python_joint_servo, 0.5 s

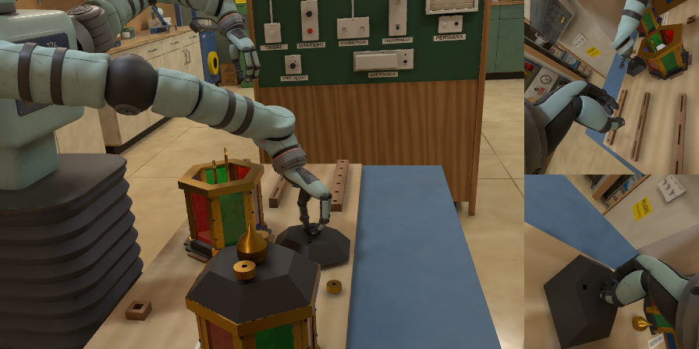R joints 91 2 -110 39 -131 83 -109, 600 -20 61, -9 -15 -98, 86 -50 0, 8, tips 13 27 104, 17 49 106, 3 47 105. L joints 94 108 -90 126 119 -49 9, 406 313 288, 0 -1 -100, -79 62 0, 16, tips 13 -25 104, 18 -54 105, 3 -54 105. Torso joints 289. Base. Camera 720 -859 491, -23 91 -35, 97 21 -8
right.servo_j([1.580, 0.038, -1.923, 0.673, -2.279, 1.440, -1.910])
right.gripper.move(0.008)
right.move_thumb(0.013, 0.027, 0.104)
right.move_index(0.017, 0.049, 0.106)
right.move_middle(0.003, 0.047, 0.105)
left.servo_j([1.642, 1.881, -1.578, 2.196, 2.081, -0.860, 0.155])
left.gripper.move(0.016)
left.move_thumb(0.013, -0.025, 0.104)
left.move_index(0.018, -0.054, 0.105)
left.move_middle(0.003, -0.054, 0.105)
torso.move(0.289)
base.move(0.000, 0.000, 0.000)

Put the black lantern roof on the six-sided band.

right.servo_j([1.753, 0.167, -1.906, 0.897, -2.230, 1.542, -1.923])
right.gripper.move(0.000)
right.move_thumb(0.014, 0.042, 0.099)
right.move_index(0.017, 0.035, 0.101)
right.move_middle(0.004, 0.043, 0.102)
left.servo_j([1.642, 1.882, -1.579, 2.197, 2.080, -0.860, 0.154])
left.move_thumb(0.012, -0.025, 0.105)
